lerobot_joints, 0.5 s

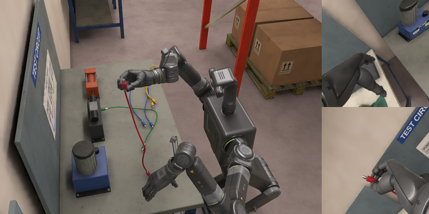R joints 146 9 -89 74 -125 57 -15, 522 114 1529, 57 81 12, 82 -58 0, 11, tips 14 32 124, 24 58 125, 6 56 126, -10 43 56, -22 42 51. L joints 107 60 -52 98 84 -114 33, 435 353 1191, -12 0 -99, -99 0 12, 96, tips 15 12 123, 21 -106 124, 4 -106 125, -13 -107 122, -28 -104 102. Torso joints 247. Base. Camera 600 1041 2264, -17 -72 -67, -98 22 1
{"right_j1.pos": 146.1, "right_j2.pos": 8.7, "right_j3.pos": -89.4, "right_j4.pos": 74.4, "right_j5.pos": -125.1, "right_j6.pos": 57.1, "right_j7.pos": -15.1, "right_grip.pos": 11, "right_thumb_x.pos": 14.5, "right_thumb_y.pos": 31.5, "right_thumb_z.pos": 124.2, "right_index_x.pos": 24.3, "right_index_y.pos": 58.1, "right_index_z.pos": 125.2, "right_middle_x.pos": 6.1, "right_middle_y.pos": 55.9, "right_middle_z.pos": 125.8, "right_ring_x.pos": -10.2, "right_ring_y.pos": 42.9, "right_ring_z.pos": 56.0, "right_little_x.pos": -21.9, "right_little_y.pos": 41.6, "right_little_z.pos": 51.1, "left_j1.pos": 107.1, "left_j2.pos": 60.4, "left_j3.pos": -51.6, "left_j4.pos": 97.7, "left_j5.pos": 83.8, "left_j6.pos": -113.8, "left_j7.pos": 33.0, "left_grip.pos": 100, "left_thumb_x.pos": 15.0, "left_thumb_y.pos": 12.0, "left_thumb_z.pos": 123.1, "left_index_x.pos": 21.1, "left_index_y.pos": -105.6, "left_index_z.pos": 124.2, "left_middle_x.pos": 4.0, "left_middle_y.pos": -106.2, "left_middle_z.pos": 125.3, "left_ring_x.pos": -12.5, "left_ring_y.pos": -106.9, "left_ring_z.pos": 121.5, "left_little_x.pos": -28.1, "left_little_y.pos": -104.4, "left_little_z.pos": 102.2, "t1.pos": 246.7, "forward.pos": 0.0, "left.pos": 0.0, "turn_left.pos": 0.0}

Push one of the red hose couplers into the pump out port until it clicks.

{"right_j1.pos": 143.8, "right_j2.pos": 0.6, "right_j3.pos": -91.0, "right_j4.pos": 61.7, "right_j5.pos": -126.6, "right_j6.pos": 55.2, "right_j7.pos": -17.1, "right_grip.pos": 0, "right_thumb_x.pos": 18.7, "right_thumb_y.pos": 53.6, "right_thumb_z.pos": 116.2, "right_index_x.pos": 21.7, "right_index_y.pos": 46.0, "right_index_z.pos": 120.4, "right_middle_x.pos": 5.4, "right_middle_y.pos": 47.1, "right_middle_z.pos": 120.9, "right_ring_x.pos": -10.5, "right_ring_y.pos": 42.5, "right_ring_z.pos": 55.6, "right_little_x.pos": -21.5, "right_little_y.pos": 41.6, "right_little_z.pos": 51.0, "left_j1.pos": 107.1, "left_j2.pos": 60.3, "left_j3.pos": -51.6, "left_j4.pos": 97.8, "left_j5.pos": 83.9, "left_j6.pos": -113.9, "left_j7.pos": 33.2, "left_grip.pos": 100, "left_thumb_x.pos": 15.0, "left_thumb_y.pos": 12.0, "left_thumb_z.pos": 123.1, "left_index_x.pos": 21.1, "left_index_y.pos": -105.6, "left_index_z.pos": 124.2, "left_middle_x.pos": 4.0, "left_middle_y.pos": -106.2, "left_middle_z.pos": 125.3, "left_ring_x.pos": -12.5, "left_ring_y.pos": -106.9, "left_ring_z.pos": 121.5, "left_little_x.pos": -28.1, "left_little_y.pos": -104.4, "left_little_z.pos": 102.2, "t1.pos": 246.7, "forward.pos": 0.2, "left.pos": 0.1, "turn_left.pos": 0.0}
